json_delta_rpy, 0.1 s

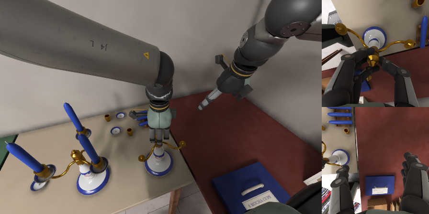R 433 -360 310, 33 -10 -94, 6 -99 13, 126, tips 0 -75 145, 23 74 147, 0 74 147, -23 74 147. L 439 -137 195, 0 0 -100, 94 -35 0, 19, tips 0 14 144, 23 -10 145, 0 -22 147, -23 6 140. Base. Camera 135 -32 620, 71 -25 -66, -34 -94 0

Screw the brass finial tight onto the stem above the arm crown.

{"left": {"position": {"x": -0.8, "y": -0.5, "z": 0.0}, "rotation": {"roll": -0.1, "pitch": 0.1, "yaw": -6.0}, "grip": 0.03}}
